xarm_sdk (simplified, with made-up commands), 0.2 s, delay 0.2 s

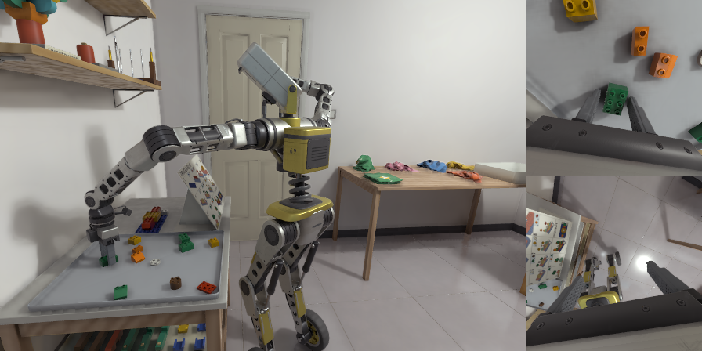R 345 -205 466, 0 0 -100, 0 -100 0, 110. L 207 665 23, 0 0 -100, -99 -15 0, 48. Base. Camera -688 777 503, 72 -64 -25, -66 -75 1
right.set_servo_cartesian([344.9, -204.7, 466.5, -180.0, 0.0, 0.0])
right.set_gripper_position(850)
left.set_servo_cartesian([207.4, 664.8, 23.3, -179.8, 0.1, -81.2])
left.set_gripper_position(374)
base.move(0.0, 0.0, 0.0)

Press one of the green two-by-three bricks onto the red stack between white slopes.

left.set_servo_cartesian([207.3, 664.7, 23.4, -179.8, 0.1, -81.2])
left.set_gripper_position(0)
